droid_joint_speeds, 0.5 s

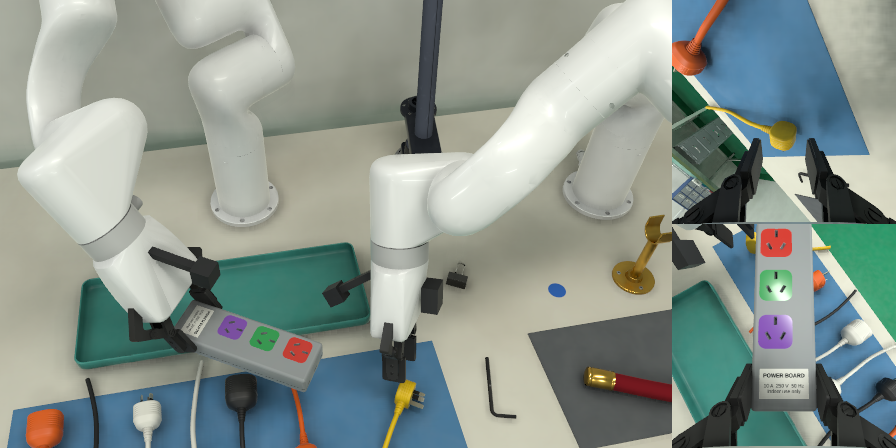R joints 43 -33 -62 152 1 41 -84, 420 -356 151, 19 46 -87, 92 -39 0, 59. L joints 11 31 47 117 -70 47 -9, 433 -81 71, 45 2 -89, -83 38 -40, 47. Camera 889 -179 848, -67 2 -74, 2 100 0

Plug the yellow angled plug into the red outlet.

[0.00, 0.00, 0.00, 0.00, 0.00, 0.00, 0.00, 0.44, 0.02, 0.06, -0.05, -0.03, -0.06, -0.02, 0.03, 0.48]
